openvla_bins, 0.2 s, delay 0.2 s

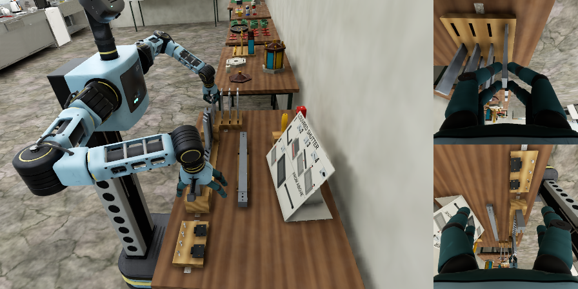R -44 128 769, 10 58 81, -99 0 12, 112, tips 19 -66 131, 19 66 131, -19 66 131, -19 -66 131. L -28 -267 1551, 11 46 88, -99 1 11, 6, tips 18 9 131, 19 -13 131, -19 -13 131, -19 10 131. Base. Camera 892, -8 -81 -59

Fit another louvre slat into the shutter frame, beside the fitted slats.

128 128 128 128 128 128 255 128 128 128 128 128 128 128 128 128 128 128 128 137 116 103 127 124 125 0 128 121 124 128 140 123 128 140 123 128 117 123 128 128 128
